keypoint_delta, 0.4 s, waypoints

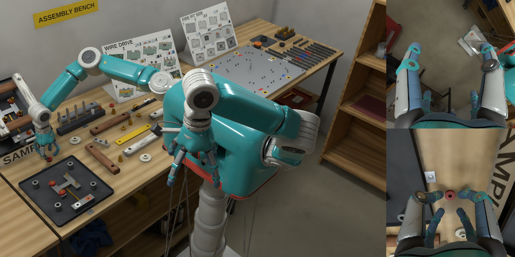R -545 1197 1310, -1 100 2, 3 -2 100, 40, tips 0 -27 123, 27 0 123, 0 26 123, -27 0 123. L 41 664 702, -1 100 0, -73 0 69, 126, tips 0 73 123, 73 0 123, 0 -73 123, -73 0 123. Base. Camera 1240, 4 62 79, 100 -6 0

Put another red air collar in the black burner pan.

R500530501507499493501501503t500500500i500500500m500501500r500500500 L499500499501501501500500501 B500500500
